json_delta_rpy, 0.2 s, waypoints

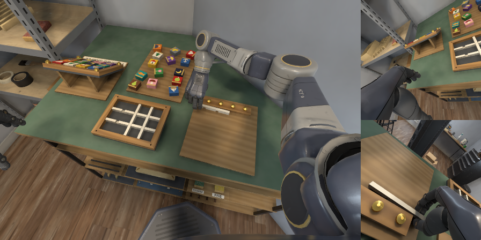R 518 -193 24, 0 0 -100, -85 52 -1, 13, tips 15 32 125, 24 60 125, 6 59 126, -10 40 67, -21 39 60. L 373 341 204, 0 0 -100, -100 0 0, 96, tips 15 12 123, 21 -106 124, 4 -106 125, -13 -107 122, -28 -104 102. Base. Head -13 57. Camera 102 -15 580, 53 -13 -84, -23 -97 0

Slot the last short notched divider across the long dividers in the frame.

{"right": {"position": {"x": -0.7, "y": 0.4, "z": -1.8}, "rotation": {"roll": 0.1, "pitch": 0.2, "yaw": 0.0}, "grip": 0.00, "thumb": {"thumb_x": 0.5, "thumb_y": 7.0, "thumb_z": -0.5}, "index": {"index_x": 0.0, "index_y": -5.0, "index_z": 0.0}, "middle": {"middle_x": 0.0, "middle_y": -6.0, "middle_z": 0.0}, "ring": {"ring_x": 0.0, "ring_y": 0.0, "ring_z": 0.1}, "little": {"little_x": 0.3, "little_y": 0.0, "little_z": 0.1}}, "left": {"position": {"x": 0.1, "y": -0.2, "z": 0.1}, "rotation": {"roll": 0.0, "pitch": -0.1, "yaw": 0.0}}, "head": {"pan": 0.1, "tilt": 0.0}}
